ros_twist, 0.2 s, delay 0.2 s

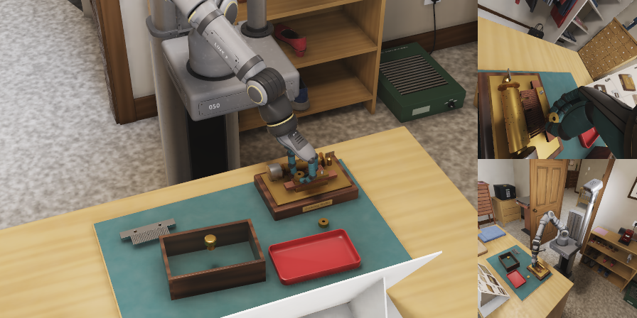R 519 40 92, -11 -7 -99, 85 50 -13, 15, tips 13 26 104, 20 53 105, 5 54 105. Base. Camera 1693 -472 1221, -73 23 -65, 33 94 -3

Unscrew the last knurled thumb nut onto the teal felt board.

twist: {linear: {x: 0.003, y: -0.001, z: -0.001}, angular: {x: -0.02, y: -0.02, z: 2.03}}
gripper: {position: 0.000}
thumb: {thumb_x: -0.001, thumb_y: -0.002, thumb_z: 0.005}
index: {index_x: 0.000, index_y: 0.000, index_z: 0.000}
middle: {middle_x: 0.000, middle_y: 0.000, middle_z: 0.000}
cmd_vel: {linear: {x: 0.000, y: 0.000}, angular: {z: 0.00}}
